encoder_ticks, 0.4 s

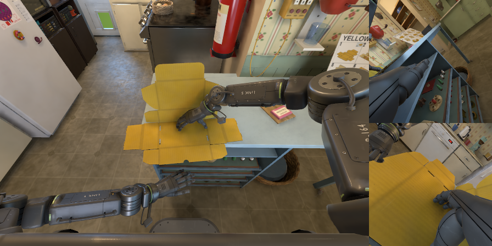R joints 92 26 -122 82 -42 36 109, 521 -34 806, 0 1 -100, -9 100 1, 81, tips 13 -20 97, 18 98 99, 3 104 97, -11 100 96, -23 97 79. L joints 24 52 -88 120 -20 -20 53, 290 31 695, 16 -32 -93, -42 83 -36, 25, tips 47 -87 63, 22 -121 81, 4 -129 86, -15 -121 82, -33 -103 72. Torso joints 680. Base. Head 0 52. Camera 145 1 1344, 60 0 -80, 0 -100 0
3092,2339,656,2984,1573,2455,3292,81,13,-20,97,18,98,99,3,104,97,-11,100,96,-23,97,79,2317,2635,1048,3415,1825,1820,2647,25,47,-87,63,22,-121,81,4,-129,86,-15,-121,82,-33,-103,72,680,0,0,2048,2049,2640

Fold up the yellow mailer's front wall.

3088,2333,652,2976,1570,2456,3294,81,13,-3,104,18,89,102,4,94,100,-11,99,97,-24,97,79,2443,2654,999,3460,1937,1794,2625,25,47,-87,63,22,-120,82,4,-129,86,-14,-121,82,-33,-103,72,680,0,0,2048,2049,2640
